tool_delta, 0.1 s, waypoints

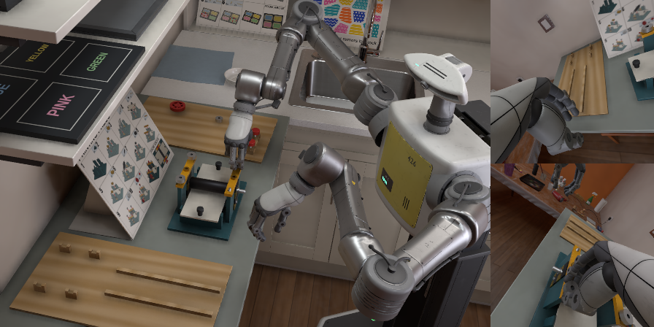R 48 1093 1462, 0 100 0, -32 0 -95, 17, tips 16 34 134, 26 64 135, 8 70 135, -12 47 60. L 120 1052 1135, 0 100 1, 96 0 29, 30, tips 15 -28 134, 25 -74 135, 7 -73 135, -11 -74 131. Base. Camera 1235, 4 60 80, 100 -6 0

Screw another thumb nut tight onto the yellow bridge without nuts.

R497500501500500501486t501506498i500497499m500495498r501499500 L500499500500500500501t500500500i499499500m500501500r500500500 B500500500
